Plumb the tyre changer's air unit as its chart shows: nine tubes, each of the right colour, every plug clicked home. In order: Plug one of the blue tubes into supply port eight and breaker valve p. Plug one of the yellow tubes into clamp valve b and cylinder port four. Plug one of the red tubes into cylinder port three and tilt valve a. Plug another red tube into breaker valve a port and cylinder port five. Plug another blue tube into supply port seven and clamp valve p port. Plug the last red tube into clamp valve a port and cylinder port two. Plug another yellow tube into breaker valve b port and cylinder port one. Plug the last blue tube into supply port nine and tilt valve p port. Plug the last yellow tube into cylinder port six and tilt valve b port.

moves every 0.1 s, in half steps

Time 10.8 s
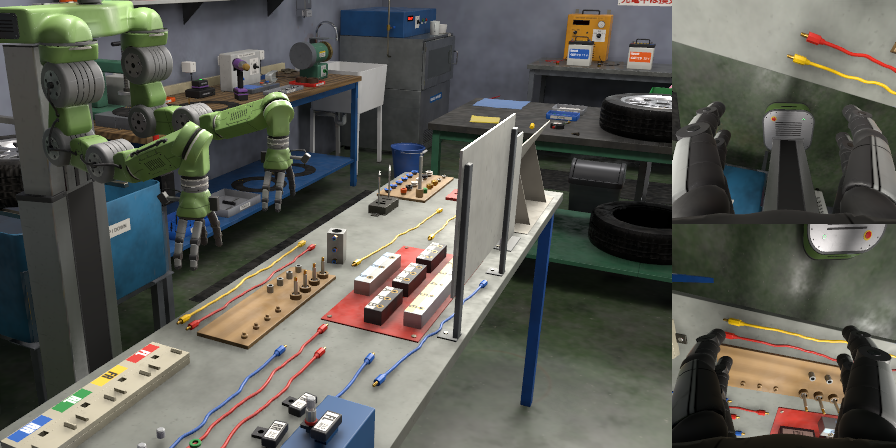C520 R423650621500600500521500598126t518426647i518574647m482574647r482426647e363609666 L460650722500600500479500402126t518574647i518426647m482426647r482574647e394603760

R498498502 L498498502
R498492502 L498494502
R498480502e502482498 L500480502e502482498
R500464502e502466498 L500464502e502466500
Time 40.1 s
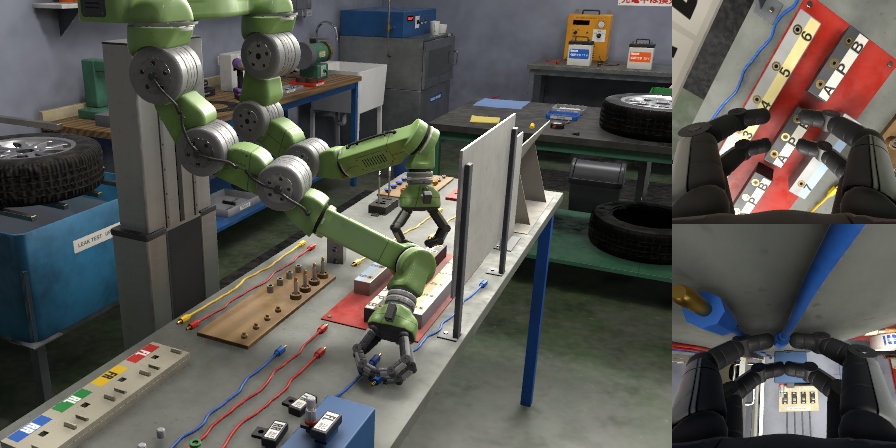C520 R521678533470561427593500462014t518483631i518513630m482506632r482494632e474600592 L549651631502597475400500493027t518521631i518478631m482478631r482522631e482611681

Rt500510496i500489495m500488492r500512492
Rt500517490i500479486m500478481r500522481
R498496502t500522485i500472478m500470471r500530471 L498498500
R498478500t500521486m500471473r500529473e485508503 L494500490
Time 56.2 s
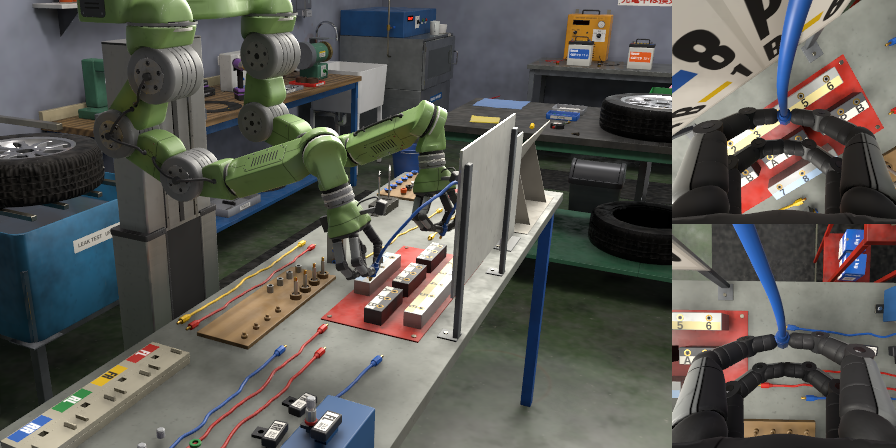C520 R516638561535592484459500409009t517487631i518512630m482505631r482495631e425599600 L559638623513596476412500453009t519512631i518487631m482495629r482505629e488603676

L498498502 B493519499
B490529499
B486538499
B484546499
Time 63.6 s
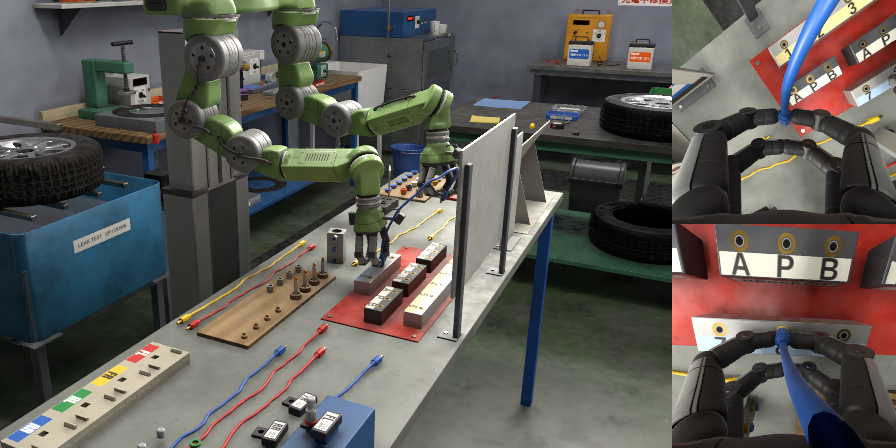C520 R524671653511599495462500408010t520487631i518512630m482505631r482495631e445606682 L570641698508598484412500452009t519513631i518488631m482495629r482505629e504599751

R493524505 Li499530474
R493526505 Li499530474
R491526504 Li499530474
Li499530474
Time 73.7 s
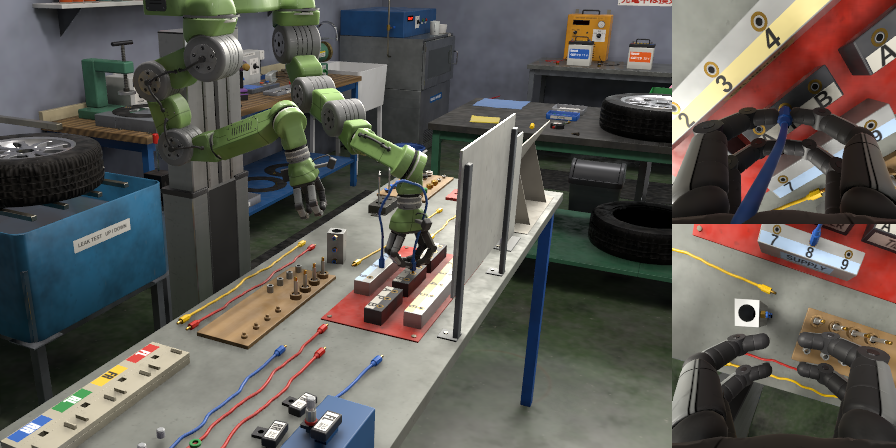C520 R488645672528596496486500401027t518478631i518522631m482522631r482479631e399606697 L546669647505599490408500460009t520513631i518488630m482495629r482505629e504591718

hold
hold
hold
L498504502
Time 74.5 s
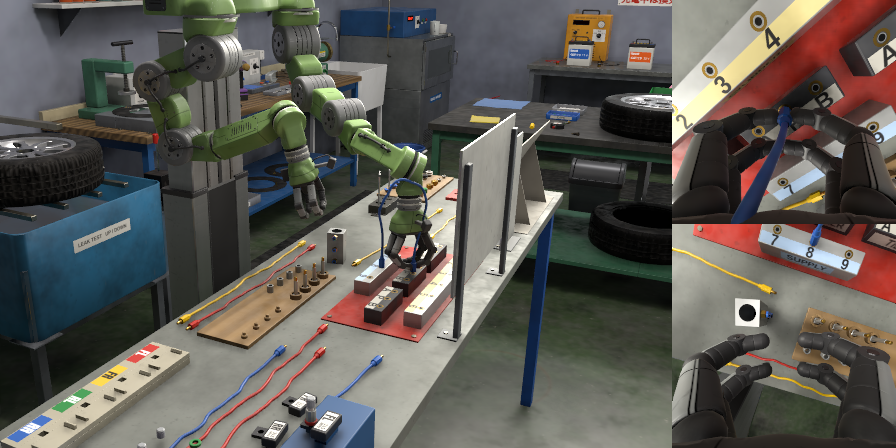C520 R488645672528596496486500401027t518478631i518522631m482522631r482479631e400606697 L546670646505599489408500460009t520513631i518488630m482495629r482505629e504591718

L494526509
L493530511
L493530513
L493526513
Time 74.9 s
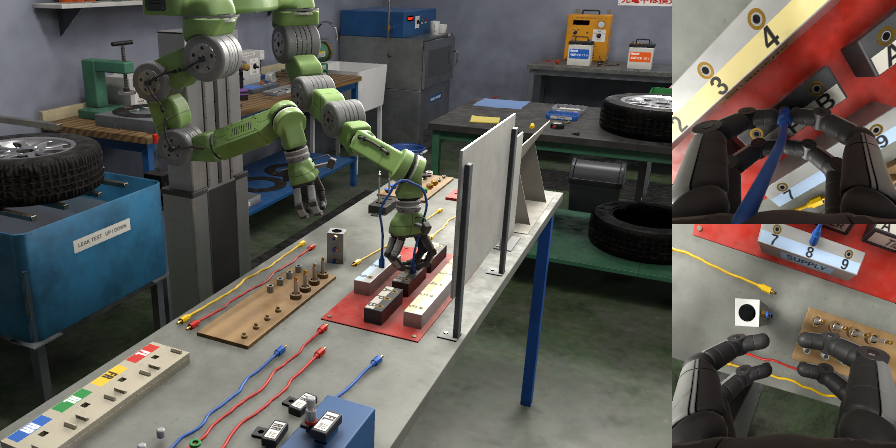C520 R488645672528596496486500401027t518478631i518522631m482522631r482479631e400606697 L546672646505599488408500460009t520513630i518487630m482495629r482505629e504592718

Li500529479
hold
hold
hold
L495518511
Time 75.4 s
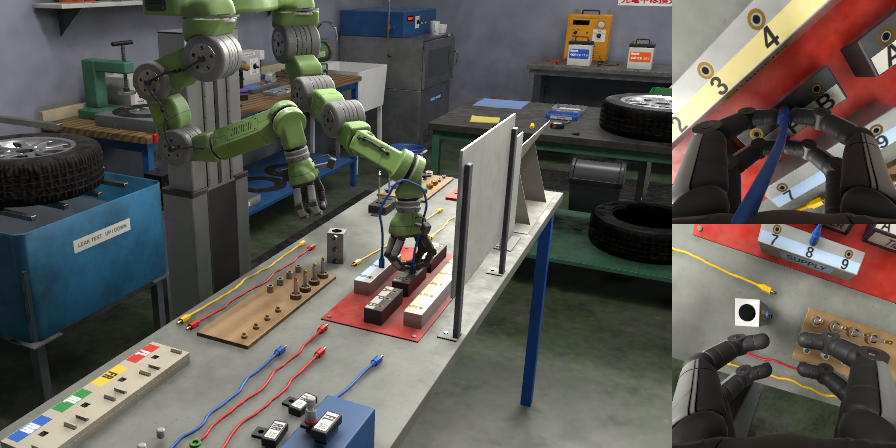C520 R488645672528596496486500401027t518478631i518522631m482522631r482479631e400606697 L546672646505599488409500460009t520513630i518487629m482495629r482505629e504593718

L496514509
L496508507
L497504505
L497502505
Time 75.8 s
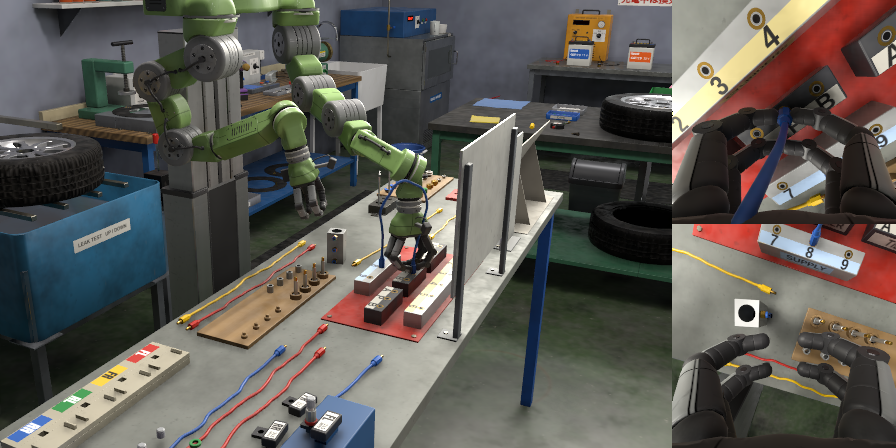C520 R488645672528596496486500401027t518478631i518522631m482522631r482479631e400606697 L546671646505599490408500460009t520513631i518487630m482495629r482505629e505592718

hold
hold
L499498504500500500500
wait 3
Lt499486491i500521487m500518488r500482488
L497502505t500497498i500506498m500505498r500495498
Lt500501500i500500501m500499500r500501500
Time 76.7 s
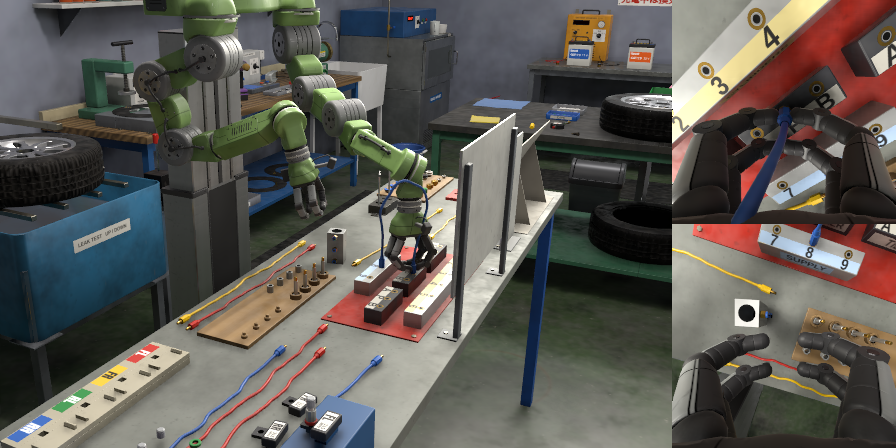C520 R488645672528596496486500401027t518478631i518522631m482522631r482479631e399606697 L546671646505599490409500460009t520513631i518488630m482495629r482505629e504591718

L496504507502502500500t500502500i500499500m500498500r500502500
Lt500502500i500498500m500497499r500503499
L499502504500500500500t500502499i500498499m500497499r500503499
Lt500506499i500493499m500490500r500510500
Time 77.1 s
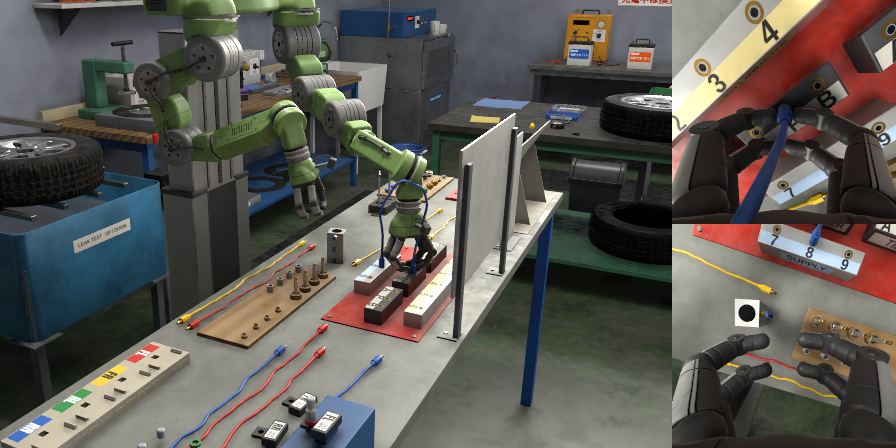C520 R488645672528596496486500401027t518478631i518522631m482522631r482479631e399606697 L546672647504599491408500460014t520515631i518485631m482492629r482508629e504592718

Lt499509500i500489500m500486501r500513501
Lt499506500i500493500
Lt499502500i500498500m500493501r500507501
Li500501500
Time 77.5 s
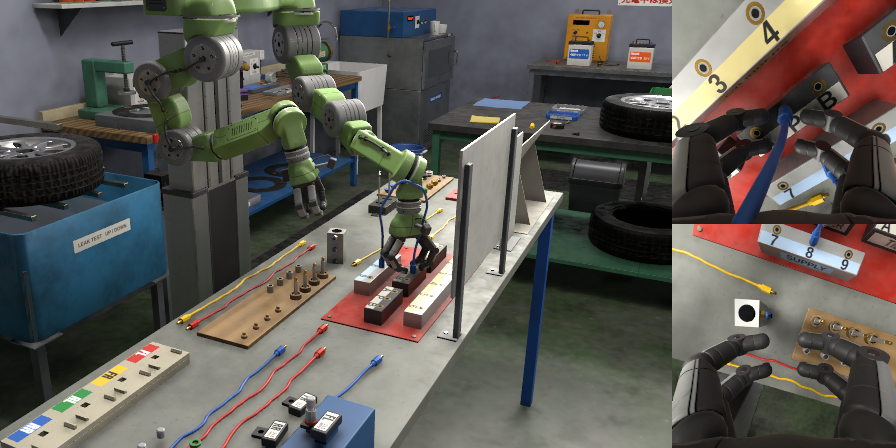C520 R488645672528596496486500401027t518478631i518522631m482522631r482479631e399606697 L546672647504599490408500460030t519523631i518477630m482479630r482520630e505592718

hold
Lt500499500
hold
L497492503
L497480505498498500500
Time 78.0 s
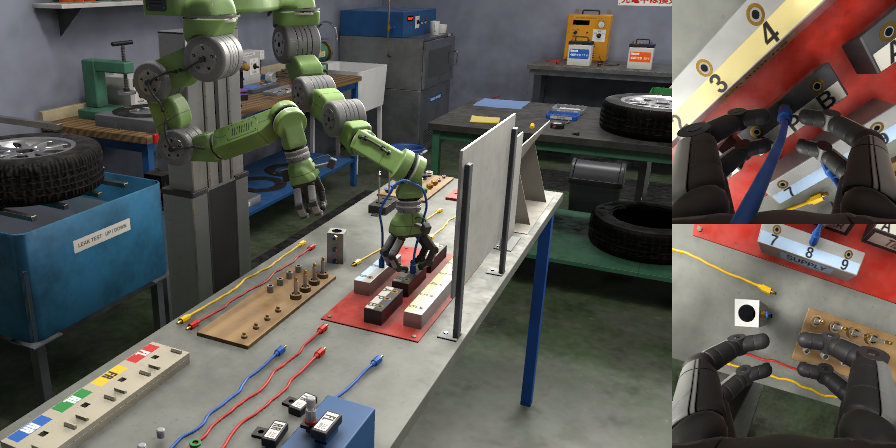C520 R488645672528596496486500401027t518478631i518522631m482522631r482479631e399606697 L546671647504599490408500460027t519521631i518478630m482479630r482522630e504592718

L502466511498496500500
L515454518494492499500
L527446526493490496500
L530446540491494496500
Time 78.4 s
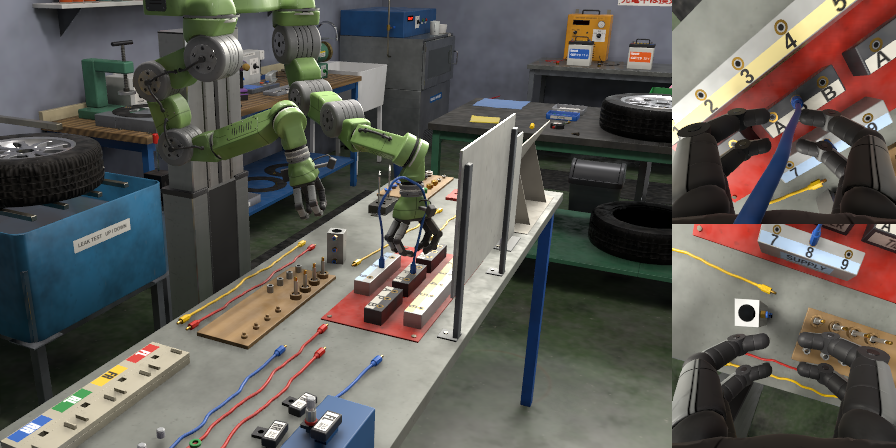C520 R488645672528596497486500401027t518478631i518522631m482522631r482479631e399606697 L549661651507599486411500455028t519522631i518478630m482479630r482522630e503593723

L526454541491500496500
L515476526
L504492509
L500500502
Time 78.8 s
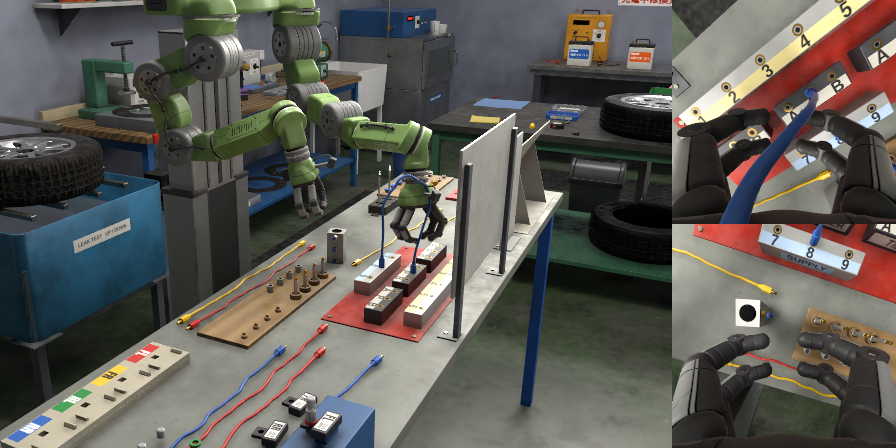C520 R488645672528596496486500401027t518478631i518522631m482522631r482479631e399606697 L552657655508598482410500455027t519522631i518478630m482479630r482522630e503595729

hold
hold
hold
hold
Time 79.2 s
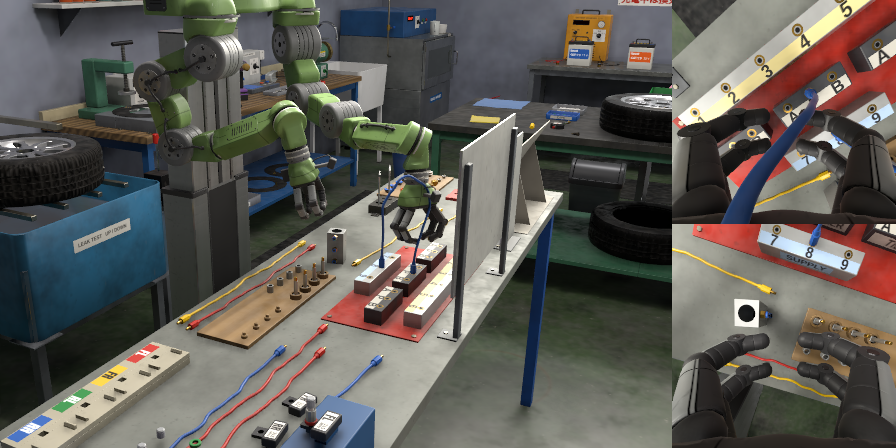C520 R488645672528596496486500401027t518478631i518522631m482522631r482479631e399606697 L552657655508598483410500455027t519522631i518478630m482479630r482522630e503595729

hold
hold
L499502506500508500500
L496506507500516500500
